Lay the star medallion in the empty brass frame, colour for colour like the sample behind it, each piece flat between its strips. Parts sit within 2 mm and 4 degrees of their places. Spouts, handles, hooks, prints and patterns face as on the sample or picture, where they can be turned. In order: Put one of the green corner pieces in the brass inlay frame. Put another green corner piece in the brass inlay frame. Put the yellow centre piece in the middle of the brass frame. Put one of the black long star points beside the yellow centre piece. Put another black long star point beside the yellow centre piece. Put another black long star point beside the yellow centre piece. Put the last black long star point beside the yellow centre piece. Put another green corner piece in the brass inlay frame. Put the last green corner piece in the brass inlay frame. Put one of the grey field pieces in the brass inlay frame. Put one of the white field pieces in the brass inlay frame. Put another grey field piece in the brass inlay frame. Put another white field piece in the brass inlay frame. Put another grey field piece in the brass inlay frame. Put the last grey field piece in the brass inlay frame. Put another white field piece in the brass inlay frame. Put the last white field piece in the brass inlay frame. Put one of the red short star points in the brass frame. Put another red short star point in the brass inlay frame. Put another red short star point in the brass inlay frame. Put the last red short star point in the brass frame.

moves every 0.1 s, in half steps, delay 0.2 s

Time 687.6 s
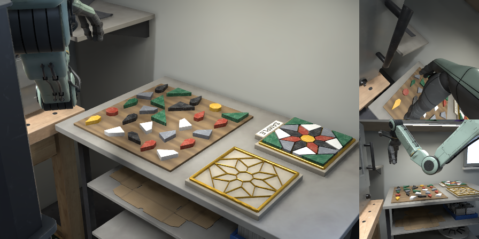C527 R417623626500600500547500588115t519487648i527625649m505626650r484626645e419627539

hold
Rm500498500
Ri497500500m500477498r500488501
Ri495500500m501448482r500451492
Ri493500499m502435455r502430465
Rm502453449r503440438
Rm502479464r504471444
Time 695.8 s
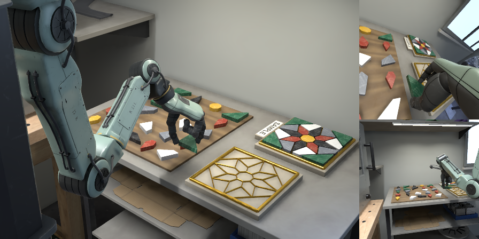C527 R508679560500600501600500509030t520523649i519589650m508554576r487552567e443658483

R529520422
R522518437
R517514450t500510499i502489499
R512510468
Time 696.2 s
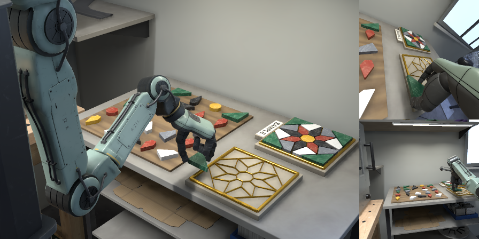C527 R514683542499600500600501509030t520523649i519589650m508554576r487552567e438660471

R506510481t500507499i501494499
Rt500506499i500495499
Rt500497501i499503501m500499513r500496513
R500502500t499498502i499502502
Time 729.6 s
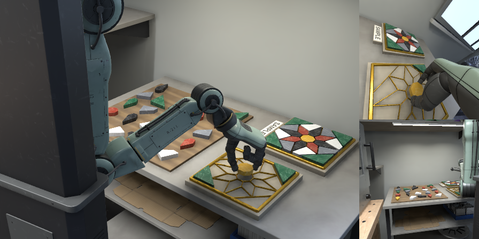C527 R548686539500600500600500509024t519527648i520585650m508554576r486551567e446660498

hold
hold
R502506502
R502512502t502510498
R500516500
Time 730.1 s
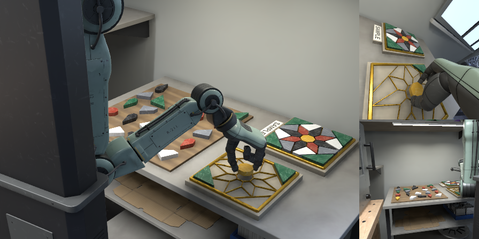C527 R548686540500600500600500509024t519527648i520585650m508554576r486551567e446660498

R500518500
R500514500
R498508500
R500504500
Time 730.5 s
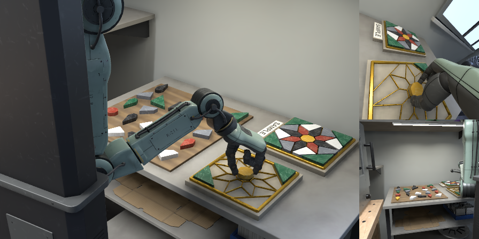C527 R548690540500600500600500509024t520527648i520585650m508554576r486551567e445660497

hold
hold
hold
Rt500505499i500495499
Rt500501500i500499500
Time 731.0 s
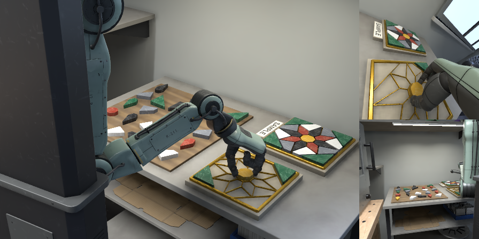C527 R548690540500600500600500509025t520526648i519586650m508554576r486551567e445660497

Rt500499500i500501500
hold
Rt500499500i500501500
Rt500499500i500501500
Rt500496500i500504500
hold
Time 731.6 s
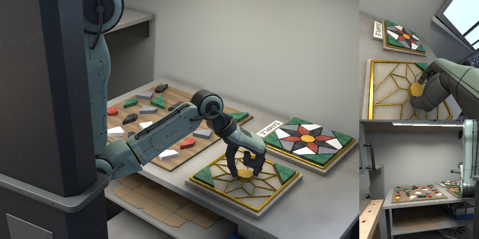C527 R548690540500600500600500509027t520524649i519587650m508554576r486551567e445660497

Rm500499504r500499503
Rm500498508r500498507
Rm500498509r500498509
Rm500499508r500498508
R500492500m500500506r500499505
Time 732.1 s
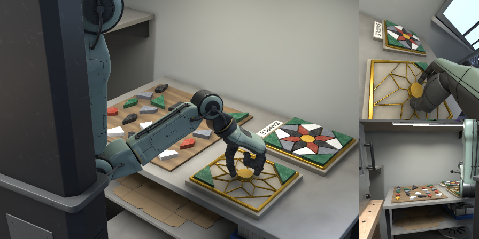C527 R548690540500600500600500509031t520521649i519591650m508553582r486550572e445660497

R498480500r500500503
R497468504
R495456507500498500500r500500501
R483454517498494500500
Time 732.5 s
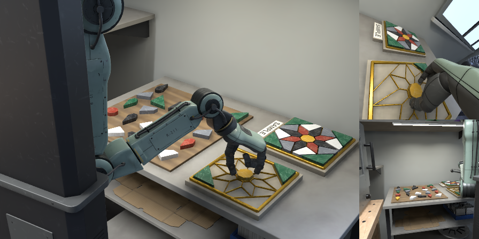C527 R548686540500600500600500509031t520521649i519591650m508552589r486549579e446660497

R465462534498488502500
R448472551498484502500
R435482565496478499500
R426492569496476499500
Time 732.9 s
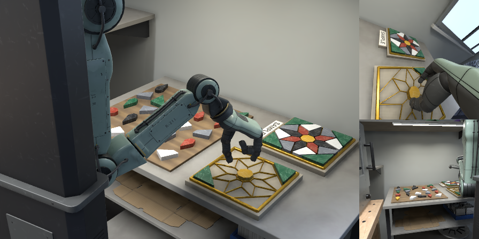C527 R543678545501600499599500516031t520521648i519591650m508552589r486548580e447660497

R424498571496476499500
R424502571496476499500
R422502567496476501500
R419502564496474501500
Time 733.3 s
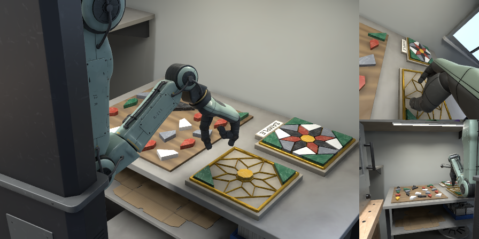C527 R524677562503600495594499535031t520521649i519591650m508552589r486548580e446659493

R417500564496474499500
R415502561498476500500
R414502557498476500500
R412502555496476499500
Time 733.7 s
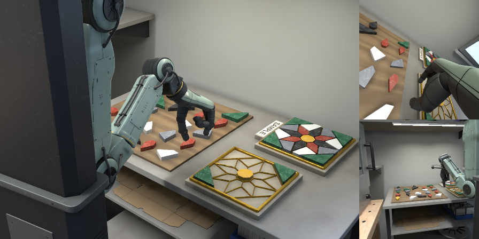C527 R509677574506600492587499550031t520521649i519591650m508552589r486548580e449660491

R409506552496474499500
R409512550498474500500
R408520548498476500500
R408526546498476500500
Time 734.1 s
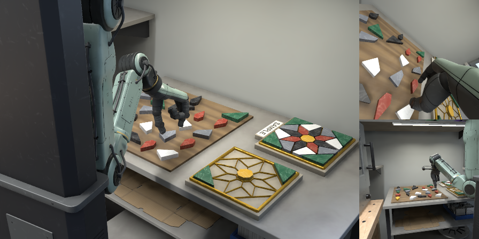C527 R489677586510599490576499565031t520521649i519591650m508552589r486548580e452660493

R413532543496478499500
R426532535498480500500
R442528528500484500500
R457522520500490502500
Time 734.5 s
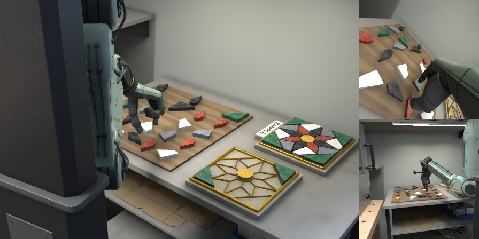C527 R470683595514599490564499577031t520521649i519591650m508552589r486548580e454660496

R473516511500494502500
R487510506500496500500
hold
R500502500
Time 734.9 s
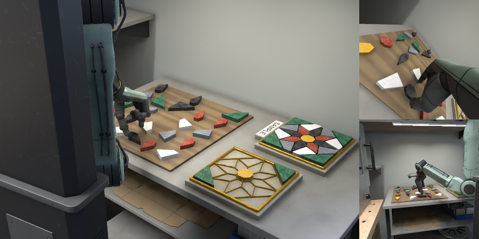C527 R462687599515598490558500582031t520521649i519591650m508552589r486548580e454660498

R500502500500500502500
hold
hold
R500512498t499502500i500498500
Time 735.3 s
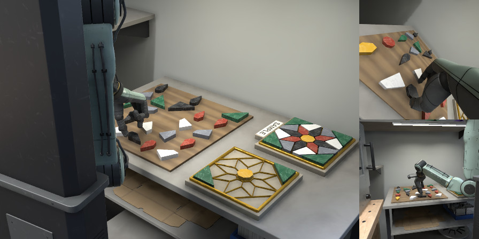C527 R461688599514598490557500582031t520521649i519591650m508552589r486548580e454660498

R499524496t499505500i500495500
R498526498
R500520500t500504500i500495500
Rt500504500i500495500
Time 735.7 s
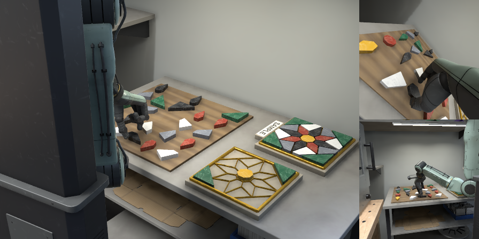C527 R461692599514598490557500582026t519525649i520587650m508552589r486548580e454660496

Ri500495500
Rt500504500i500495500
R500500500t500504500i500495500
Rt500504500i501495500
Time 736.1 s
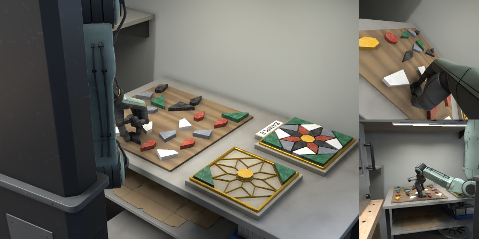C527 R461693599514598490557500582019t519528649i520582650m508552589r486548580e454660496

Rt500499500i500499500
Rt501503499i501496499m500500499r500500499
Rt501508498i501492498m500500497r500500497
Rt501511498i501490498m500500496r500500496
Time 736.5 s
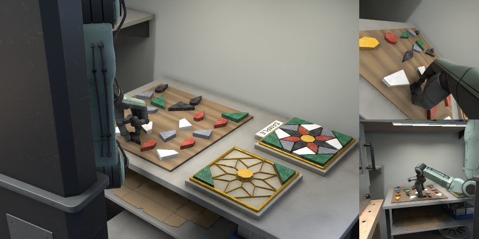C527 R461693599514598490557500582018t519529649i520580650m508552589r486548580e454660496

Ri501491498m500500496
Ri501490498m500500496r500500497
Rm500500496r500500497
R500498500m500500496r500500497
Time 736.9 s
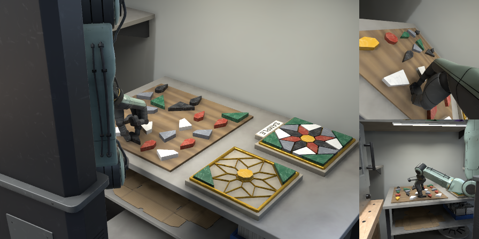C527 R461693599514598490557500582016t520531648i520579650m508552584r486548575e454660496

R500486500t501510498m500500496r500501497
R502472500m500500496r500501497
R505458497500502500500
R510448490500504500500m500501497r500501497
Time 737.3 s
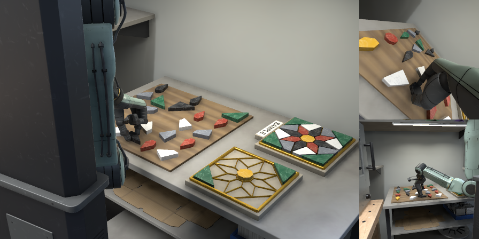C527 R461691599514598490557500582016t520531648i520579650m509553580r486549572e454660497

R527452477500512500500
R546462462500522500500
R561476446500530500500r500502498
R573486436498534500500
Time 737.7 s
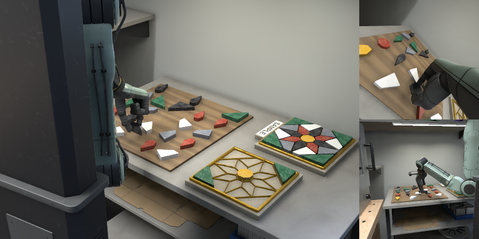C527 R467680594513599490565499576016t520531648i520579650m509554576r486550569e454660497

R578494433498536500500
R578500433498536500500
R578500433498538498500
R578500433498538498500
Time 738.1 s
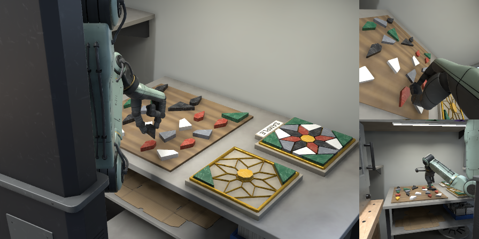C527 R483678579509599486583501556016t520531648i520579650m509554576r486552567e453659490

R578500433498536498500
R580502434498536498500
R577500435498538498500
R578500433498538498500
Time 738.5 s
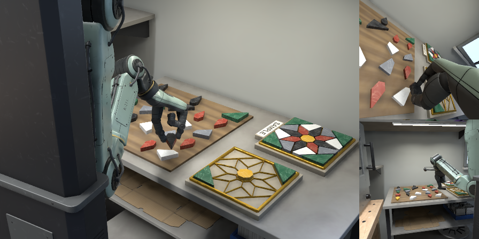C527 R498678566505599484594501534016t520531648i520579650m509554576r486552567e449659486

R580502434498536498500
R580506434498536498500
R580510434498538498500
R578514433498538498500
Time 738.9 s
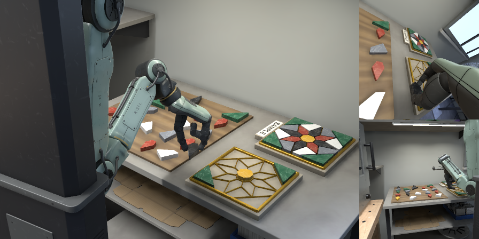C527 R515679552500599484600501507016t520531648i520579650m509554576r486552567e445659489

R575518437498534498500
R568520444496530497500
R556520453496526497500
R544516463498520498500
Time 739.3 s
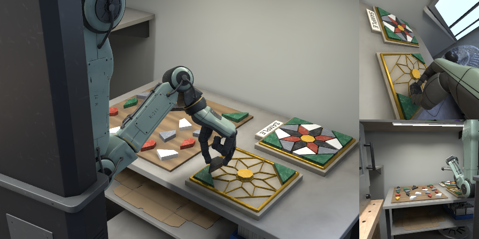C527 R533683536495599484597501477016t520531648i520579650m509554576r486552567e447660495

R529512477498514498500
R517508487498508498500
R507504495
R502502498
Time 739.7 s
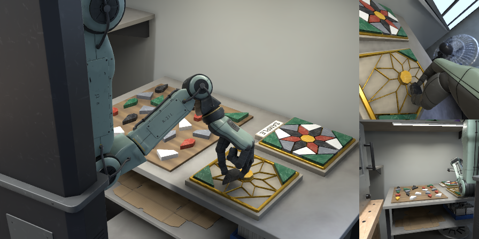C527 R540685530494599484594501467016t520531648i520579650m509554576r486552567e449660498

hold
hold
hold
R502506502
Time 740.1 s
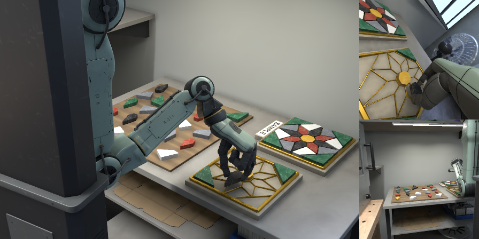C527 R540686530494598484594500466016t520531648i520579650m509554576r486552567e449660498

R504512503
R502516502
R500518500
R500514500
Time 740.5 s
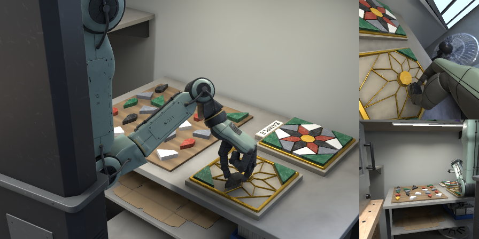C527 R541688530494598484594500466016t520531648i520579650m509554576r486552567e449660498

R500508500
R500504500
hold
hold
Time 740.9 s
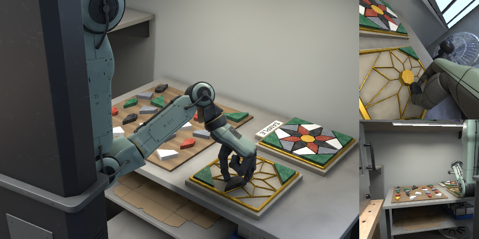C527 R541690530494598484594500466016t520531648i520579650m509554576r486552567e448660497

Rt500508499i501493498
Rt500503500i500497500
R500500500t500499500i500501500
hold
Rt500499500i500501500
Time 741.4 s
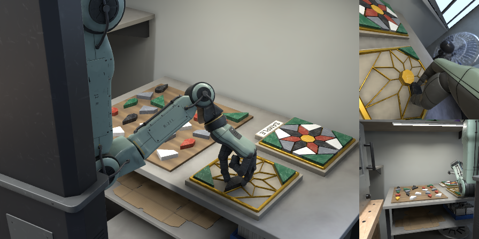C527 R541690530494598484594500466017t519530649i520579651m509554576r486552567e448660497

Rt500499500i500501500
Rt500497500i499503500
Rt500494500i499508500m500499504r500498504
Rt500494500m500499508r500497507
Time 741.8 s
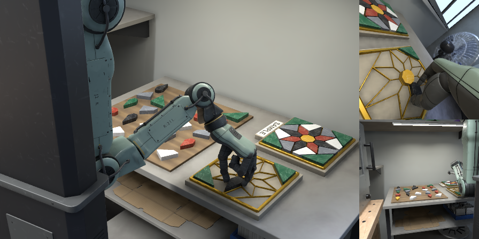C527 R541691530494598484594500466020t519528649i520581651m509554576r486552567e448660497

Rt500496500m500498509r500497509
Rt500499500i500502499m499500507r500498507
Rm499500506r500499505
Rt500501500m500500503r500500503
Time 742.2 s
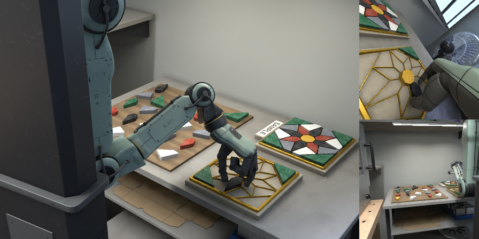C527 R541691530494598484594500466028t519523649i519588651m509552584r486549575e448660497

Rm500501503r500500502
Rm500501501
Rr500500501
R500496500
R500486500
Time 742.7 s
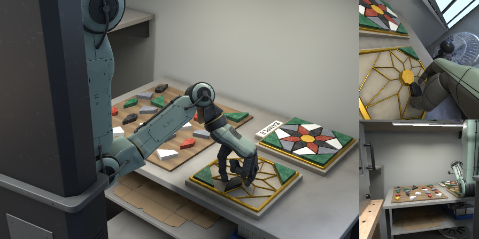C527 R541691530494598484594500466028t519523649i519589650m508552589r486548579e448660497

R500474500
R497462504500498500500
R495454513500494500500
R488456532498486500500
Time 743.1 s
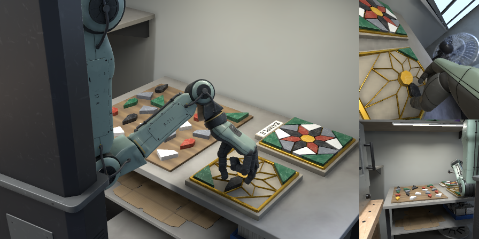C527 R541685530495599484594500467028t519523649i519589650m508552589r486548580e450660498

R480466551498480502500
R475478569498472502500
R470488582498466502500
R468496585498462502500
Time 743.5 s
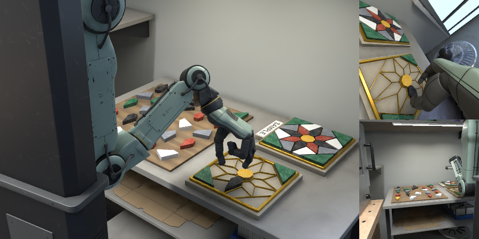C527 R538678539497598482598499478028t519523649i519589650m508552589r486548580e453660500

R468500585498462502500
R468500585500464502500
R467500587500462500500
R467502587500462500500
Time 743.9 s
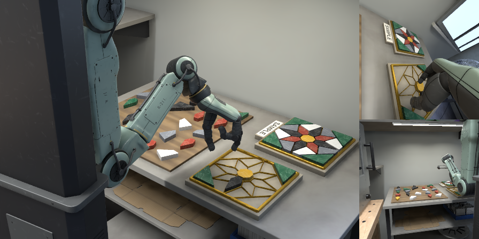C527 R531677557502598479600500506028t519523649i519589650m508552589r486548580e455660503

R467502587500462502500
R467500587500462500500
R467500587498462500500
R467502587498464500500
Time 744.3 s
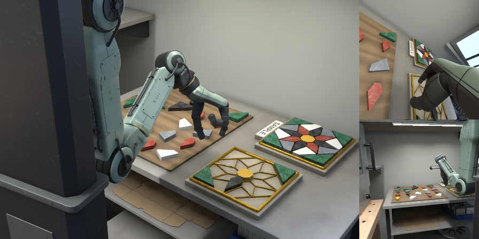C527 R524677577508597479594500535028t519523649i519589650m508552589r486548580e457660508

R468502585500464500500
R468500585500462500500
R468500585500462500500
R468500585500462500500
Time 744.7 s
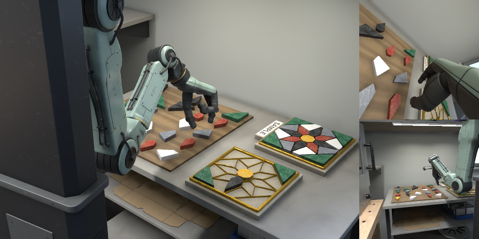C527 R516677596515597480581500559028t519523649i519589650m508552589r486548580e459659516

R468502585500462498500
R467502587500462498500
R467500587500462500500
R470500586500464500500
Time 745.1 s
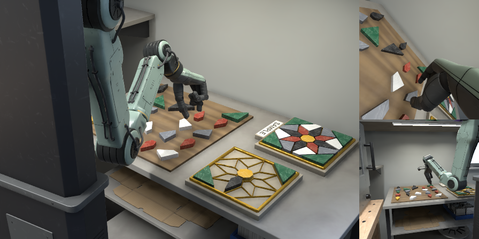C527 R509677615522596483560500580028t519523649i519589650m508552589r486548580e460657525

R470500584502462498500
R468500584502462498500
R468500584500462498500
R468500585500462498500
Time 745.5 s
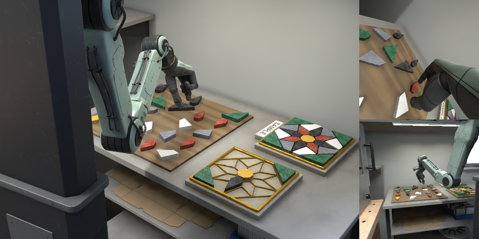C527 R502677634527596489535500594028t519523649i519589650m508552589r486548580e462654535

R470502586502462498500
R470502586502464498500
R470500584502464498500
R470502584502462498500
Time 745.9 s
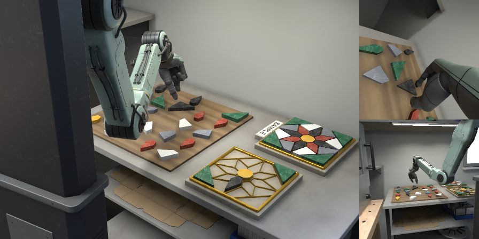C527 R495677653531595497507501600028t519523649i519589650m508552589r486548580e463649547

R470508584502462500500
R470516584502462500500
R472522584502462498500
R475526577504466499500
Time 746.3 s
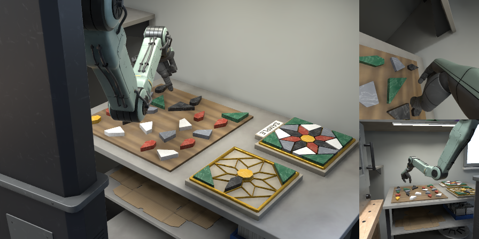C527 R488678672532595506479501598028t519523649i519589650m508552589r486548580e465640560

R477528567504470499500
R481528556504474501500
R485524546502480500500
R492520533502486500500
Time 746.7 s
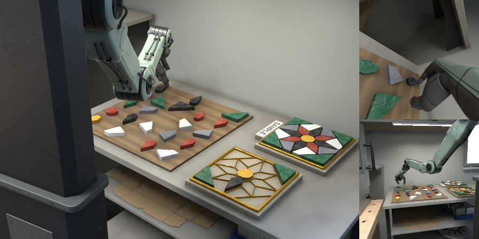C527 R481684690530594515453501589028t519523649i519589650m508553589r486548580e467630572

R496514520502492500500
R499508508502496500500
hold
R502500500
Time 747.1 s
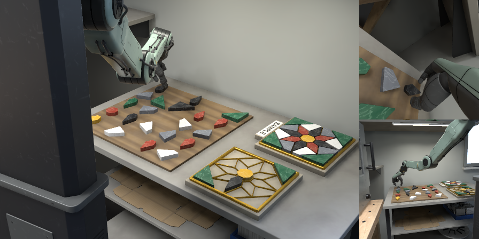C527 R480687695530594517447501585028t519523649i519589650m508553589r486548580e467624578

hold
hold
hold
hold
